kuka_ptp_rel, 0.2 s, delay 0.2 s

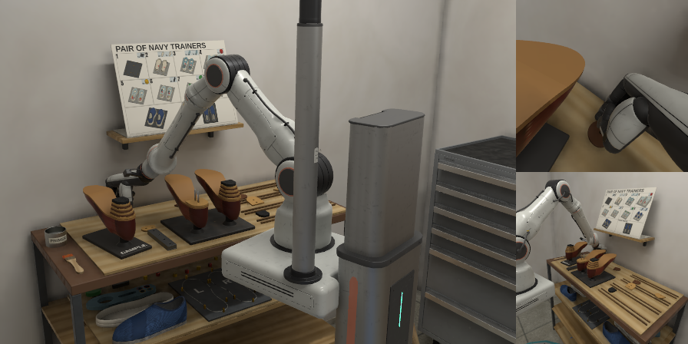R joints -1 42 99 126 16 -127, 793 98 26, 18 24 -95, 98 2 19, 0, tips 30 62 114, 24 68 177, 8 62 105, -14 57 94, -32 55 85. Torso joints 530. Base. Camera -755 1098 717, 64 -72 -29, -75 -66 0

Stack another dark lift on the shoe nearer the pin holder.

PTP_REL {A1 -0.05, A2 -0.44, A3 -0.05, A4 -1.52, A5 -0.35, A6 1.77}
